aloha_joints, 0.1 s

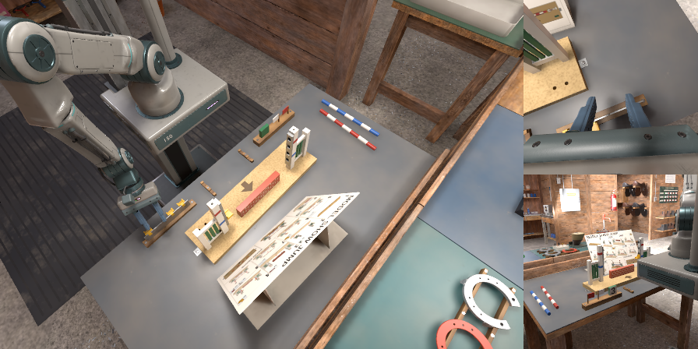R joints 56 44 -1 143 -35 -38 -5, 342 -276 868, 51 -16 -85, -30 -95 0, 44. Torso joints 610. Base. Camera 813 -242 1686, -36 34 -87, 73 69 -3
[0.969, 0.760, -0.020, 2.492, -0.608, -0.665, -0.088, 0.40, 0.610, 0.000, 0.000, 0.000]

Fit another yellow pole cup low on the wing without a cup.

[1.133, 0.766, -0.014, 2.444, -0.932, -0.614, -0.088, 0.40, 0.610, 0.000, 0.000, 0.000]
